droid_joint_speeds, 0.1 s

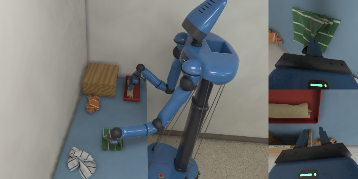R joints 6 -2 130 2 -108 -16, 450 -249 984, 34 0 -94, -17 98 -6, 40. L joints 26 22 80 32 -108 -13, 543 318 912, 11 -51 -85, -5 85 -52, 2. Torso joints 728. Base. Camera 471 1508 2245, -3 -81 -59, -100 -3 9

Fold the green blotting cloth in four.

[0.00, 0.00, 0.00, 0.00, 0.00, 0.00, 0.57, 0.20, 0.22, -0.71, 0.12, 0.11, -0.33, 1.00, 0.000, 0.000, 0.000, 0.00]
